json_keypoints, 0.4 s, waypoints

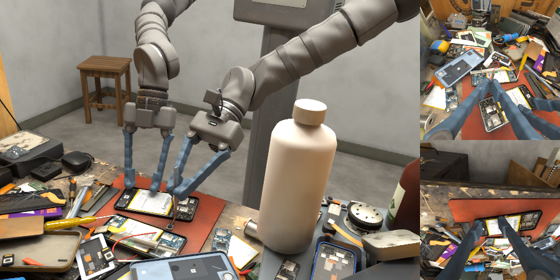R 726 20 32, 39 17 -91, -41 91 0, 36. L 753 131 77, 82 -4 -57, -7 -100 -3, 1. Camera 1162 446 455, -75 -47 -47, -55 83 6
{"right": {"points": [679.9, -1.3, 140.5, 737.9, -6.1, 31.8, 715.1, 45.1, 31.9]}, "left": {"points": [654.6, 135.2, 145.4, 752.4, 120.3, 76.8, 753.8, 141.2, 77.5]}}

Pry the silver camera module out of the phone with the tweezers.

{"right": {"points": [679.9, -1.5, 138.7, 737.7, -6.3, 30.0, 714.9, 44.8, 30.0]}, "left": {"points": [651.7, 131.6, 169.5, 742.2, 117.6, 91.3, 743.6, 137.9, 92.0]}}
